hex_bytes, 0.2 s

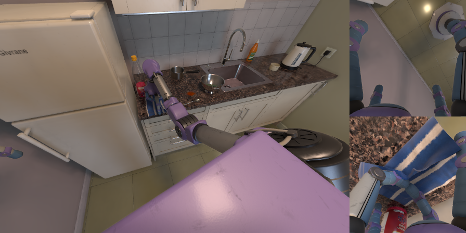R -138 581 669, -2 100 8, -96 0 -27, 0, tips 0 -9 163, 121 0 176, -1 7 161, -116 0 177. L -563 328 87, 0 100 0, 87 0 50, 195, tips 0 110 179, 110 0 179, 0 -110 179, -110 0 179. Camera 617, 0 75 66, 100 0 0

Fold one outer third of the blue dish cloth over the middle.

8027987B07DC836702FFF800800800800800800800800800800800800800800800800800800000800800800800800800800800800800800800
